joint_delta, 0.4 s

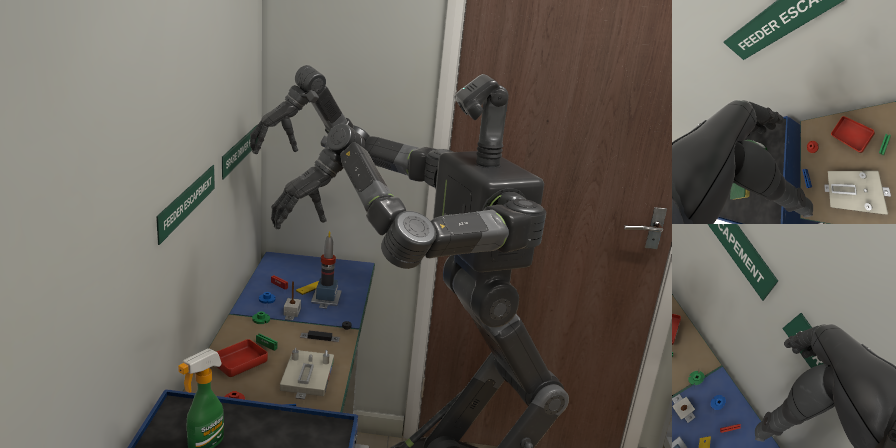R joints 89 56 -41 93 70 -106 25, 488 -379 508, -1 1 -100, 100 0 -1, 96, tips 15 -12 123, 21 106 124, 4 106 125, -13 107 122, -28 104 102. L joints 91 15 -61 94 55 -107 64, 509 11 442, 0 1 -100, -100 0 0, 96, tips 15 12 123, 21 -106 124, 4 -106 125, -13 -107 122, -28 -104 102. Torso joints 372. Base. Camera 889 1500 1059, -28 -88 -38, -96 29 5

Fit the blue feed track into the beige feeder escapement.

R499503502501502501498500 L501498500500500498502500 B502499505
